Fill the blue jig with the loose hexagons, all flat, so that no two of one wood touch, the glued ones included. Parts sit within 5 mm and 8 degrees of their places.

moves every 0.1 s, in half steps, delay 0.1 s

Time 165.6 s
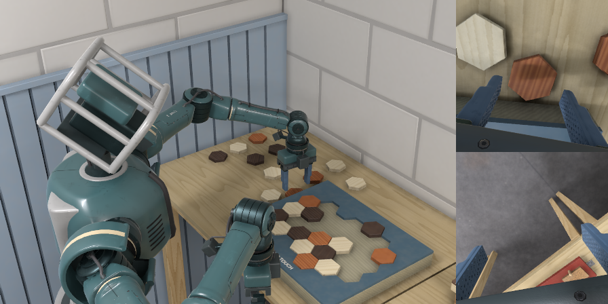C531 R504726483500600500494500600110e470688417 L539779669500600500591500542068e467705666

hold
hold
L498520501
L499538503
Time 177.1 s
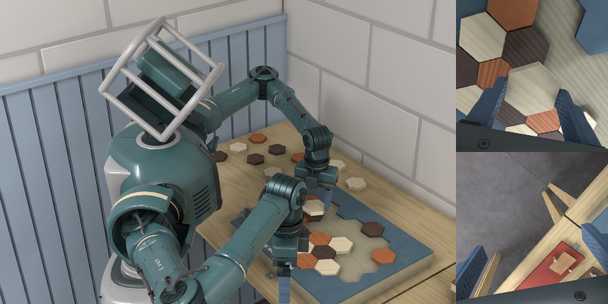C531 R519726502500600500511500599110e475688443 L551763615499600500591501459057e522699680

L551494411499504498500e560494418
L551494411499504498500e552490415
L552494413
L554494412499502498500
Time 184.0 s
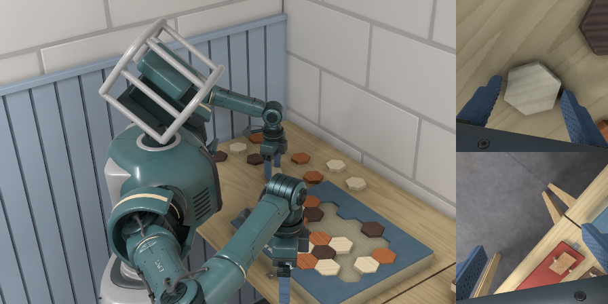C531 R519726502499600500511500599110e476688443 L523786701500600500541500591068e452709706

hold
hold
hold
L500496500
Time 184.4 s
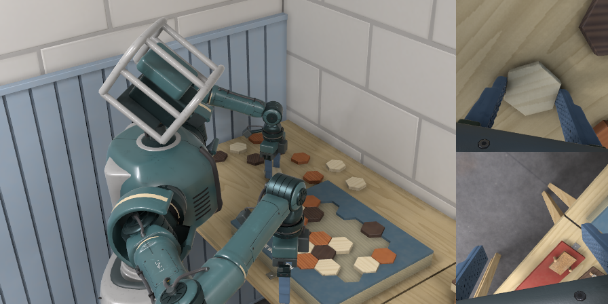C531 R519726502499600500511500599110e476688443 L523786701500600500541500591058e452709706

L501482497
L504468494500500500490
L514456475500496500500
L527452455500490500500
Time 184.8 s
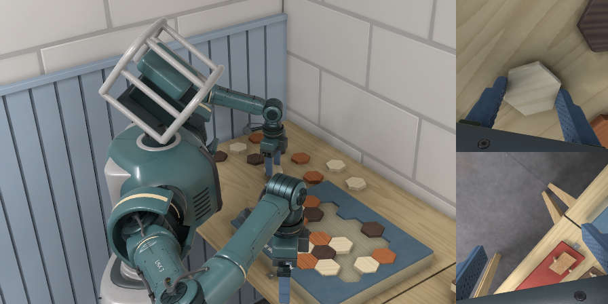C531 R519726502499600500511500599110e476688443 L523781700500600500540500592057e451709706

L540458433500484500500
L549470418500480500500
L555476410500480500500
L554480408500480500500
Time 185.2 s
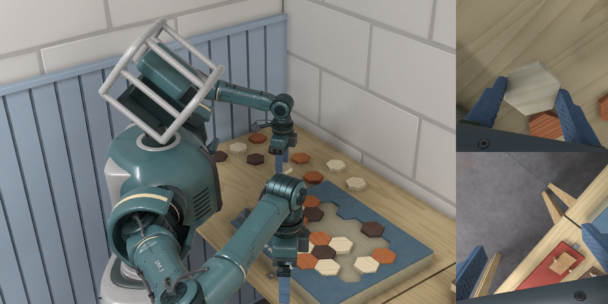C531 R519726502499600500511500599110e476688443 L533773685500600500528500596057e464707707

L552480409500480500500
L553480410499480498500
L555480410499478498500
Re500502500 L553482410500478500500e595480473
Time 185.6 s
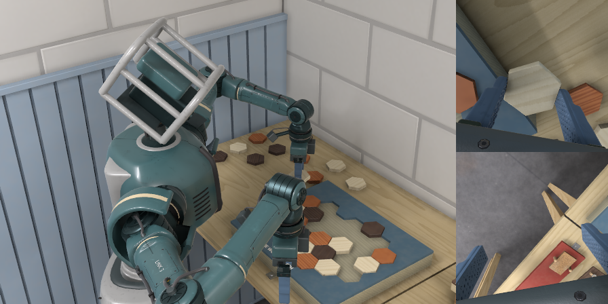C531 R519726502499600500511500599110e476688443 L544768665500600500514500599057e484704704

L553480410500480500500e594476465
L554480412499480498500e589476458
L546488420499484498500
L537496436499488498500
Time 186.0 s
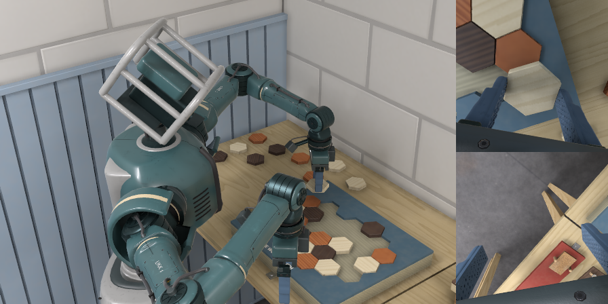C531 R519726502499600500511500599110e476689443 L556764645500600500498500600057e504699695

L524508458
L512516480500498500500
L504512494
hold
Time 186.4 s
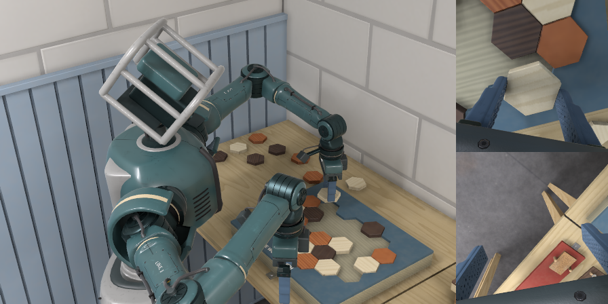C531 R519726502499600500511500599110e476689443 L560766637500600501494499600057e510700691

hold
L496524501
L496544500
L496538500
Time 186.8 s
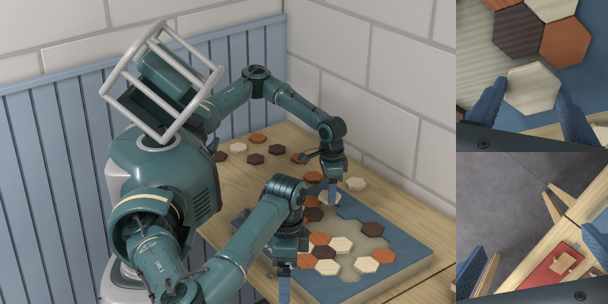C531 R519726502500600500511500599110e476689443 L560770637500600501494499600057e510701691

L500522500
L500514500
L500514500
L501510502
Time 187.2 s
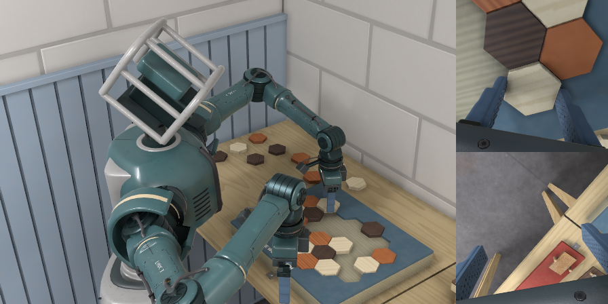C531 R519726502499600500511500599110e476689443 L560775637500600500494500600057e511703690

L501506502500500500510
L500502500500500500506
hold
hold
